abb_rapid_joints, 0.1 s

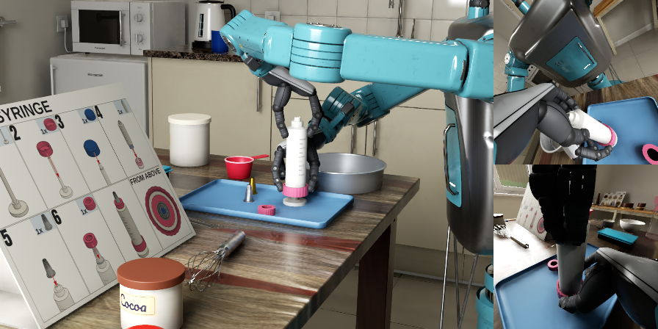R joints 68 33 -76 123 29 -59 93, 469 37 39, -10 60 -79, 99 16 1, 29, tips 16 15 124, 17 75 125, 6 45 63. L joints 110 16 -90 75 133 -98 -95, 468 44 155, -3 -1 -100, 93 37 -3, 34, tips 15 -23 124, 21 -72 125, 4 -73 125. Torso joints 168. Base. Camera 332 1497 429, 16 -96 -23, -99 -16 1
T_ROB_R: MoveAbsJ [68.2,32.8,-75.7,123.3,28.7,-59.5,93.2], vmax, fine, tool0;
T_ROB_R: g_MoveTo 29.4;
T_ROB_R: Set_thumb [16.1,15.5,124.4];
T_ROB_R: Set_index [17.1,75.0,125.1];
T_ROB_R: Set_middle [6.1,44.9,63.1];
T_ROB_L: MoveAbsJ [110.4,15.9,-90.0,75.3,132.9,-97.8,-95.2], vmax, fine, tool0;
T_ROB_L: g_MoveTo 34.2;
T_ROB_L: Set_thumb [14.9,-22.9,124.2];
T_ROB_L: Set_index [21.1,-71.8,125.3];
T_ROB_L: Set_middle [3.9,-72.5,125.0];
Set_torso [168.2];
Set_base [0.0,0.0,0.0];

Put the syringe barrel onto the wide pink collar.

T_ROB_R: MoveAbsJ [68.1,32.8,-75.8,123.2,28.6,-59.5,93.1], vmax, fine, tool0;
T_ROB_R: g_MoveTo 14.1;
T_ROB_R: Set_thumb [16.5,43.8,118.3];
T_ROB_R: Set_index [19.1,48.2,117.1];
T_ROB_L: MoveAbsJ [110.9,10.4,-91.0,69.9,131.7,-105.9,-106.3], vmax, fine, tool0;
T_ROB_L: g_MoveTo 19.4;
T_ROB_L: Set_thumb [14.8,-29.9,123.3];
T_ROB_L: Set_index [21.1,-66.8,124.3];
T_ROB_L: Set_middle [3.9,-70.5,125.0];
Set_base [0.0,-0.1,0.0];
